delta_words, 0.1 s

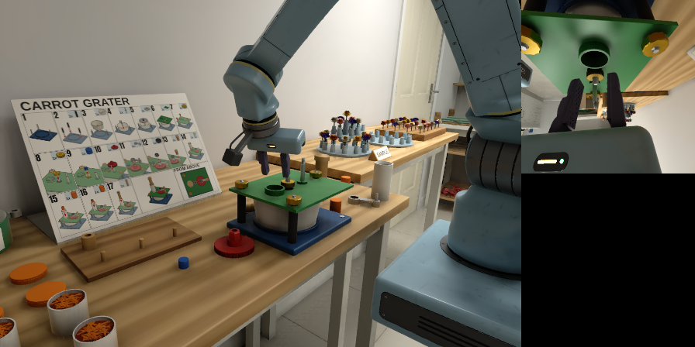R 18 186 683, 16 93 34, -92 1 40, 33. Camera 328, 0 28 96, 100 -2 0

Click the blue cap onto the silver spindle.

R left 38 down 10 near 33 tipnear 5 tipleft 2
